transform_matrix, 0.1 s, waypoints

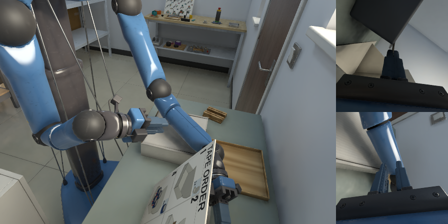R 434 -46 199, 40 84 -36, 36 22 91, 20. L 713 -177 90, 52 -84 -16, 40 7 91, 0. Base. Camera 688 -462 607, -40 71 -59, 84 53 7
right matrix: -0.844 0.358 0.399 0.434 0.492 0.223 0.841 -0.046 0.212 0.907 -0.364 0.199; gripper: 0.020
left matrix: 0.756 0.403 0.516 0.713 0.536 0.071 -0.841 -0.177 -0.376 0.912 -0.162 0.090; gripper: 0.000
base: 0.000 0.000 0.000

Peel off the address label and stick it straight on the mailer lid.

left matrix: 0.755 0.404 0.516 0.715 0.537 0.069 -0.841 -0.176 -0.375 0.912 -0.165 0.103
